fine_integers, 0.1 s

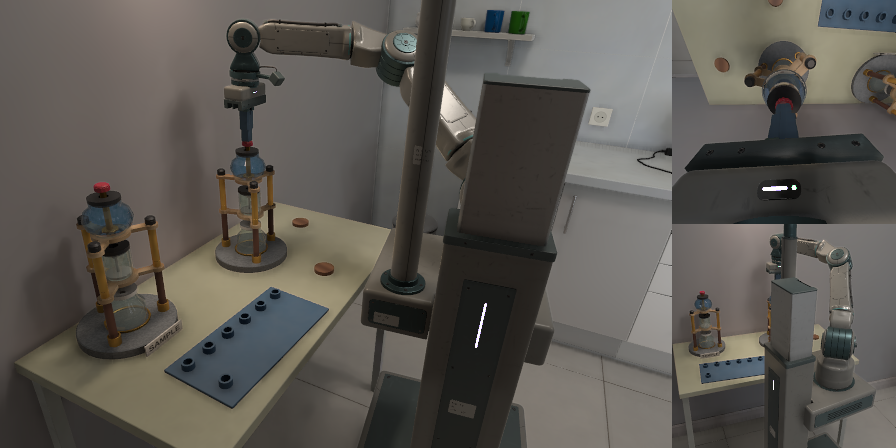R 117 583 331, 0 2 -100, -100 6 0, 0. Base. Camera -848 70 622, 86 25 -44, 30 -95 4
11663,58340,33087,-21404,22832,221,0,0,0,0

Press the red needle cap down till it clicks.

11758,58402,31179,-21514,22908,20,45,-7,2,0
